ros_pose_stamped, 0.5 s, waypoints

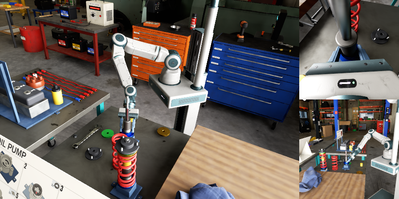R 488 342 99, 31 70 -64, 91 -40 0, 54. Base. Camera 775 1216 868, -36 -77 -52, -92 38 7
pose: {position: {x: 0.4879, y: 0.3418, z: 0.0991}, orientation: {x: -0.759, y: -0.495, z: -0.354, w: 0.230}}
gripper: {position: 0.0537}
base: {forward: 0.0000, left: 0.0000, turn_left: 0.000}

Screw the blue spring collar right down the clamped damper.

pose: {position: {x: 0.4857, y: 0.3390, z: 0.0989}, orientation: {x: -0.890, y: -0.178, z: -0.413, w: 0.081}}
gripper: {position: 0.0507}
base: {forward: 0.0001, left: 0.0000, turn_left: 0.001}
